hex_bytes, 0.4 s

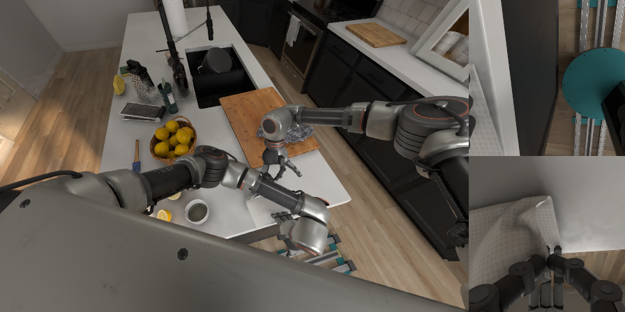R 155 603 302, 10 92 -38, 96 0 27, 0, tips 0 -10 146, 23 95 135, 0 7 148, -23 95 135. L 191 720 119, -3 98 18, 16 18 -97, 126, tips 0 76 145, 23 -75 146, 0 -75 146, -23 -75 146. Base. Head 15 56. Camera 723, 0 83 56, 100 0 0

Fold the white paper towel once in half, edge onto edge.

A0B83080E7FE792808FFF8008008008008107F78008008008008107F77A388A7F37F481B8B10FA80080080080080080080081C81580080D807800800800800800
